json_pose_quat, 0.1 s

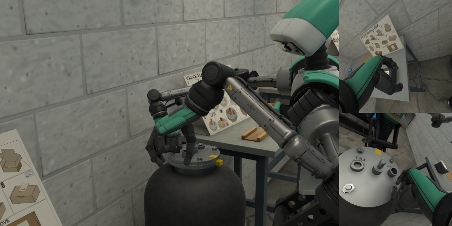R 536 -140 34, 0 0 -100, -77 64 0, 13, tips 17 27 106, 17 67 108, 6 43 67, -10 42 59, -22 41 53. L 340 399 231, 0 -1 -100, -99 -17 1, 44, tips 15 -17 125, 24 -76 125, 6 -77 125, -10 -40 66, -22 -39 60. Base. Camera 52 1200 567, 33 -91 -26, -94 -34 -3
{"right": {"position": [0.536, -0.140, 0.034], "rotation": [0.002, 0.423, -0.906, 0.000], "gripper": 0.013, "thumb": [0.017, 0.027, 0.106], "index": [0.017, 0.067, 0.108], "middle": [0.006, 0.043, 0.067], "ring": [-0.010, 0.042, 0.059], "little": [-0.022, 0.041, 0.053]}, "left": {"position": [0.340, 0.399, 0.231], "rotation": [0.004, 0.765, -0.644, 0.000], "gripper": 0.044, "thumb": [0.015, -0.017, 0.125], "index": [0.024, -0.076, 0.125], "middle": [0.006, -0.077, 0.125], "ring": [-0.010, -0.040, 0.066], "little": [-0.022, -0.039, 0.060]}, "base": [0.000, 0.000, 0.000]}

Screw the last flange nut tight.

{"right": {"position": [0.536, -0.140, 0.035], "rotation": [0.001, 0.626, -0.780, 0.005], "middle": [0.006, 0.043, 0.073], "ring": [-0.010, 0.041, 0.063], "little": [-0.022, 0.040, 0.056]}, "left": {"position": [0.339, 0.399, 0.231], "rotation": [0.004, 0.765, -0.644, 0.001], "ring": [-0.010, -0.040, 0.067], "little": [-0.021, -0.040, 0.059]}}
